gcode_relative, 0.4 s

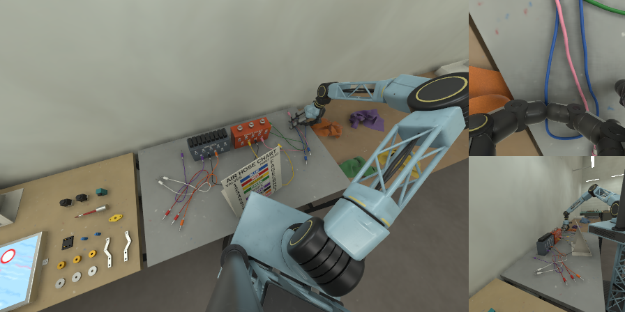R 815 60 24, -2 4 -100, -34 94 4, 0, tips 0 -11 159, 30 95 176, 0 7 161, -30 95 176. Camera -1 229 866, 42 19 -89, 40 -92 0

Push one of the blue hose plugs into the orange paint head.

G91 G1 X0.0 Y-0.1 Z0.0
